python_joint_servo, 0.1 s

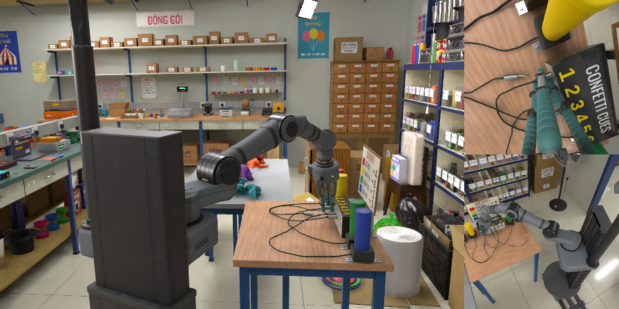R joints 21 1 62 54 -9 58 -85, 741 -250 48, 26 -1 -96, 66 -73 19, 24. Torso joints 724. Base. Camera -797 -633 591, 87 46 -20, 46 -89 -2
arm.servo_j([0.375, 0.018, 1.088, 0.939, -0.150, 1.013, -1.481])
arm.gripper.move(0.024)
torso.move(0.724)
base.move(0.000, 0.000, 0.000)

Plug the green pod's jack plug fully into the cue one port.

arm.servo_j([0.373, 0.021, 1.089, 0.937, -0.156, 1.008, -1.472])
arm.gripper.move(0.034)
